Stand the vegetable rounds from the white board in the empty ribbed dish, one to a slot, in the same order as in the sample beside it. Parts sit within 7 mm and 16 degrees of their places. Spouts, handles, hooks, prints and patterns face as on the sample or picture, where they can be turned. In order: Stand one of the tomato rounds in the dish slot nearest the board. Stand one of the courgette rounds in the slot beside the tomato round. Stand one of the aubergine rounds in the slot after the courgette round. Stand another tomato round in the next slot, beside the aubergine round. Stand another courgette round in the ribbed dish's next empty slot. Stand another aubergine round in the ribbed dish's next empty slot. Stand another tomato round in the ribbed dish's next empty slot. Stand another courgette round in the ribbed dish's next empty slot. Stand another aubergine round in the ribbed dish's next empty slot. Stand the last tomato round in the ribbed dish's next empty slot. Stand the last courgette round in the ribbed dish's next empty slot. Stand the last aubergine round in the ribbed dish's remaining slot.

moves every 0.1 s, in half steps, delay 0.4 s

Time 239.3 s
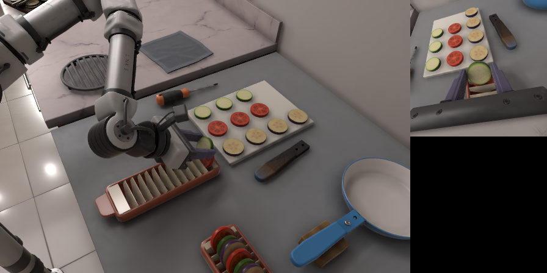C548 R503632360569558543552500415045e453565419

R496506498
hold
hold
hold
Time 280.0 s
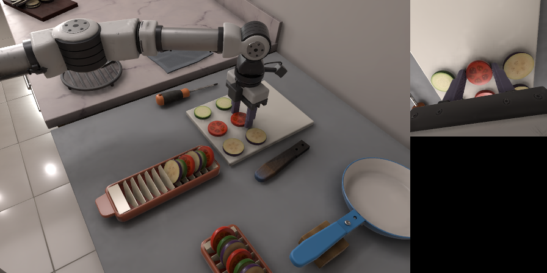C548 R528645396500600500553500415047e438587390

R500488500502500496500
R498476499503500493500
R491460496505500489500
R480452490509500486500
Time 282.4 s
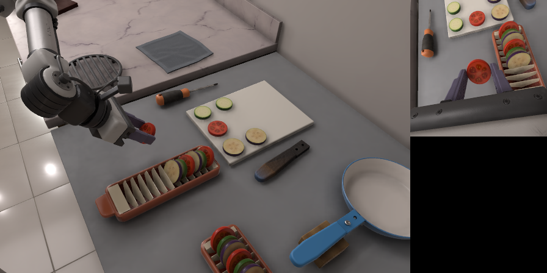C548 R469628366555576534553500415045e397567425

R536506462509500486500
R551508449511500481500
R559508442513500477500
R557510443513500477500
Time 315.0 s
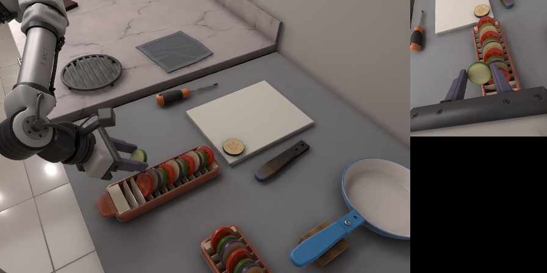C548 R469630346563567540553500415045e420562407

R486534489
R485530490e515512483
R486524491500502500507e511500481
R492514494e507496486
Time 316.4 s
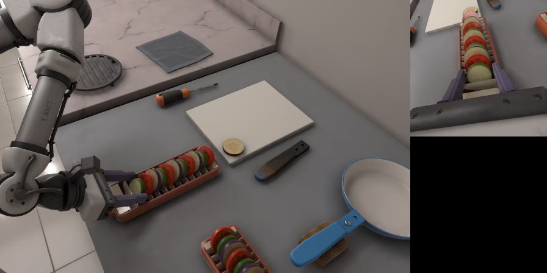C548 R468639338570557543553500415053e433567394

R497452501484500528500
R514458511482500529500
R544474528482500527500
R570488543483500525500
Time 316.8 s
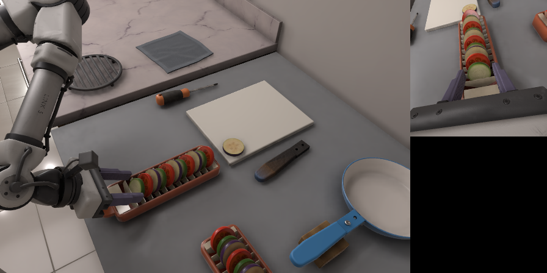C548 R465635336565565540553500415053e429564398

R586498553485500526500
R588500556482500527500
R590500557482500527500
R590500557482500527500
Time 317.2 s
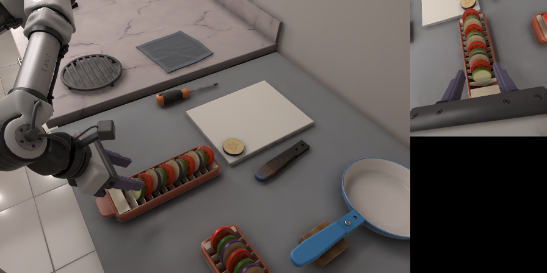C548 R471627339550581531553500415062e420565409

R591500555482500527500
R589502554483500525500
R588510556485500526500
R586520553485500526500
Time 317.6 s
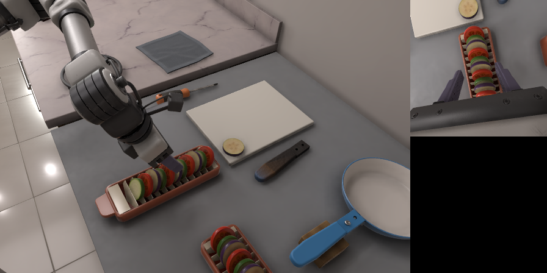C548 R489627351533592520553500415062e418570412

R579530547486500524500
R569534542489500519500
R550528531491500514500
R529520518496500509500
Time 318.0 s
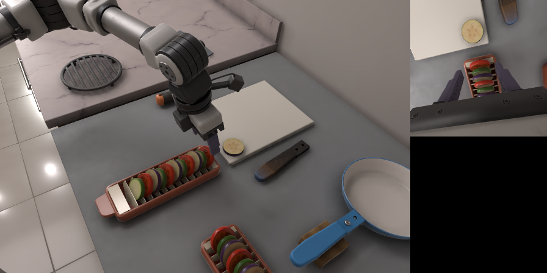C548 R508629363514599509553500415062e426576405

R514510509
R504504502
hold
hold
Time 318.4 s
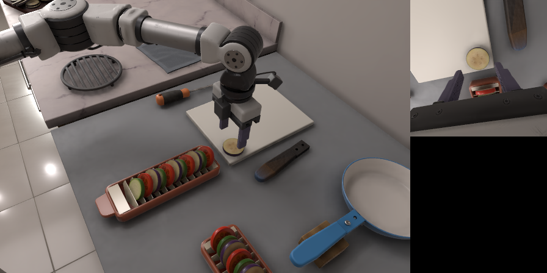C548 R520634370501600500554500416062e433580397

R502518501
R502538501
R502548501
R500540500
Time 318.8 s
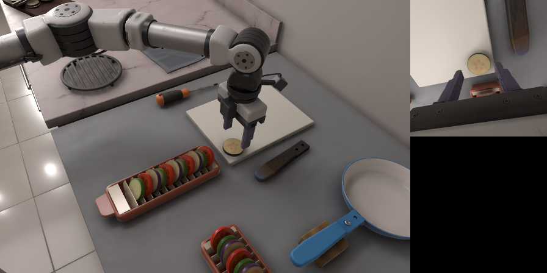C548 R522635371500600500553500415062e435581395

R500524500
R501510498
hold
R500500500500500500488
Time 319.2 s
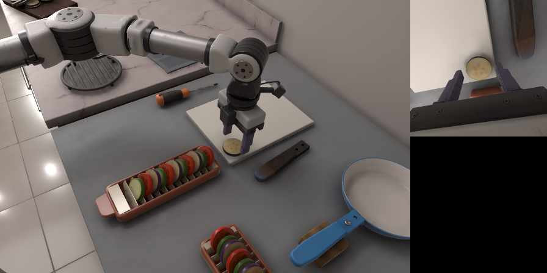C548 R522641371500600500553500415062e435584395

hold
hold
hold
hold
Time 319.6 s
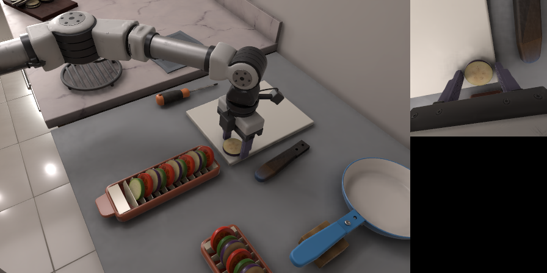C548 R522645371500600500553500415062e435586395

hold
R500488500502500496500
R498472499503500495500
R497446496504500491500
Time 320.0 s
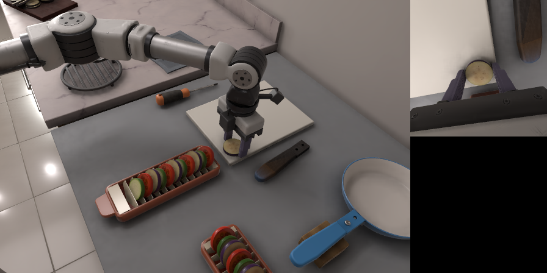C548 R522645371500600500553500415051e435586395

R494428495507500490500
R485428484507500490500
R474442472507500490500
R460468454509500486500
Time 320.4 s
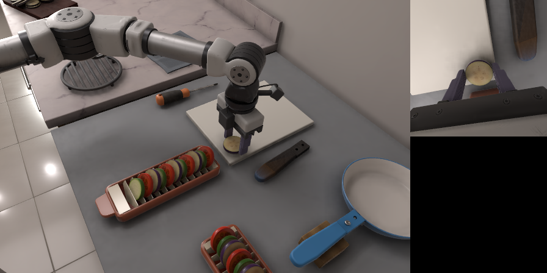C548 R522639371504600502553500415051e434582397

R446488438511500481500e470488534
R436500427512500479500e475490528
R433502423512500479500
R431500422513500477500
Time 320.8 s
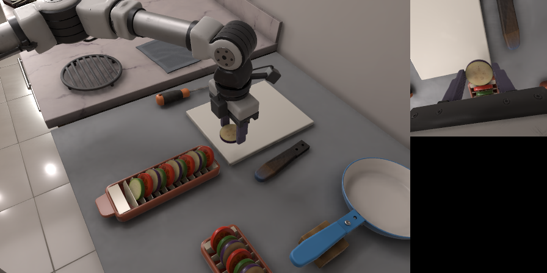C548 R518627367511599507554500416051e431576400

R429502421513500477500
R430502419515500478500
R430502419514500480500
R430500419513500477500
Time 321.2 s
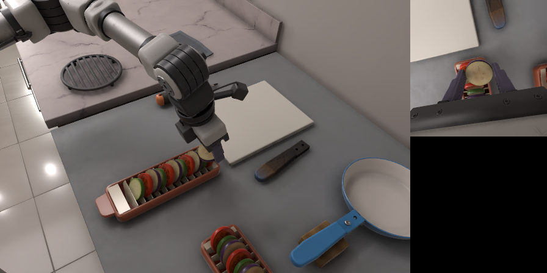C548 R503627349528595517554500416051e425571405

R429500421513500477500
R434500426512500479500
R443500435511500483500
R459500451508500488500
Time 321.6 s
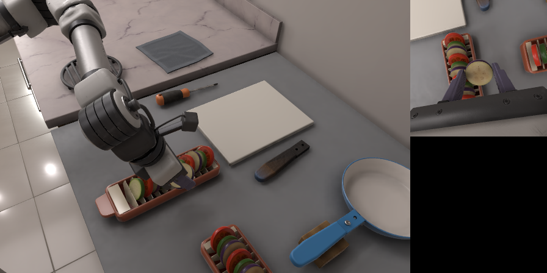C548 R488627333543587526553500415051e428565400

R473500469506500492500
R486502487
hold
R500500500
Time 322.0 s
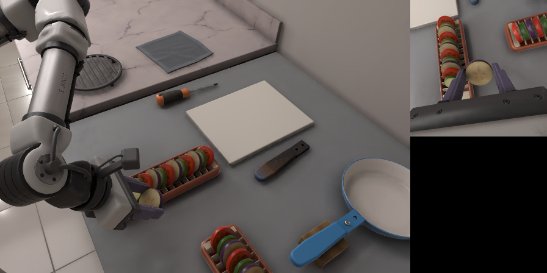C548 R476627320553578533553499415051e434562388

hold
R499500502
R497502510502500496500
R495502524504500491500
R487504549510500485500
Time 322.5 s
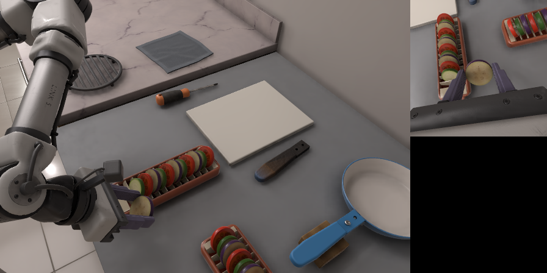C548 R474627318555576534553500415051e436561385

R480508568514500480500
R479510576515502478500
R479510570513502477500
R482518547511500483500
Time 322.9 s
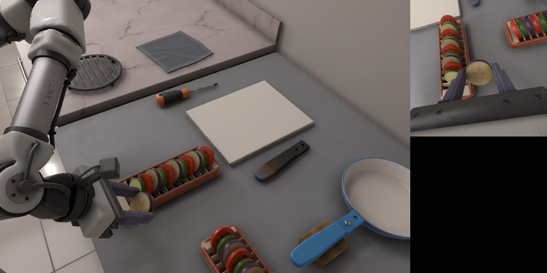C548 R473628323559572537553499415051e434560388

R482528523
R483534503504500497500
R483534494
R484532488
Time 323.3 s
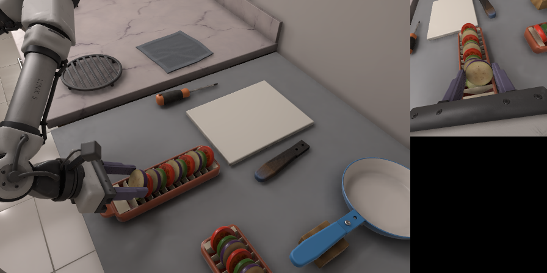C548 R469630337569559542552499415051e429558394

R486528489500498500507
R492518494
hold
hold
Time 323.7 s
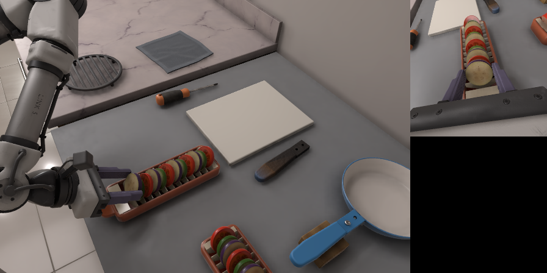C548 R465637336570557543552500415051e433563391

hold
hold
hold
hold
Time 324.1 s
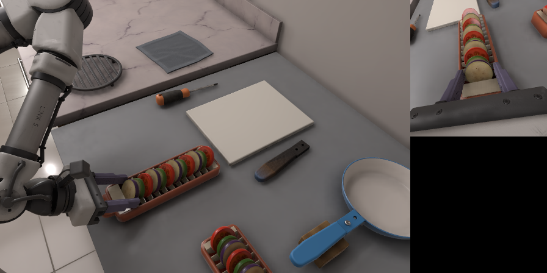C548 R464639335570557543553500415058e434565390

R493490497496500505500
R486478493493500510540
R489454495491500514540
R498434499489500517540
R508414506488500521540
R515406510487502523540
